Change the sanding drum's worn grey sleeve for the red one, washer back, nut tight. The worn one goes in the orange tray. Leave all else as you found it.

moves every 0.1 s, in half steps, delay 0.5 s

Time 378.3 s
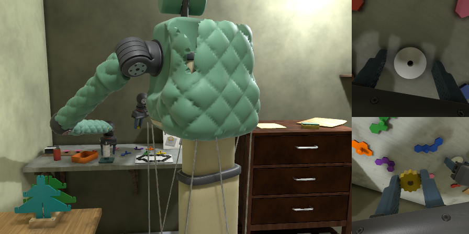C508 R432592727478595521436503423030e564504735 L379638725488595527592500539069e360559588

L508408453
L513440425500498500500
L515468404500496500500
L517492393500496500500
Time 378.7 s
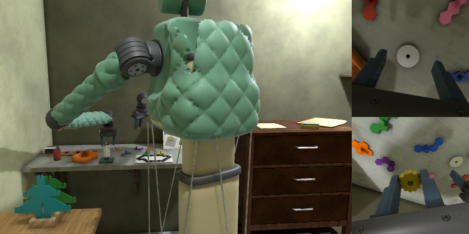C508 R432592727478595521436503423030e564504735 L379620724488595528592500539069e355553587

L519502392498496499500e477500428
L517516408498496499500
L513536432
L510554457
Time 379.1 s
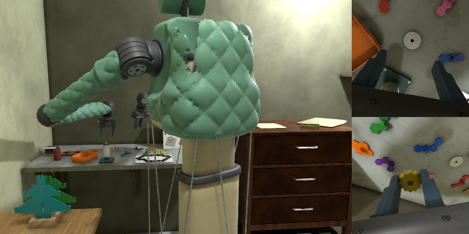C508 R432592727478595521437503423030e564504735 L381604714488595528592500540069e348547580

L504562481
L502558494
L502546497
L501524498
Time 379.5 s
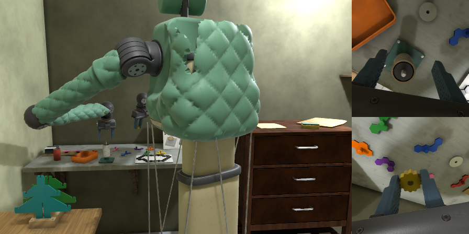C508 R432592727478595521436503423030e564504735 L384606693487595528591500542069e342547563

L501510498
hold
hold
L504496498500498500472
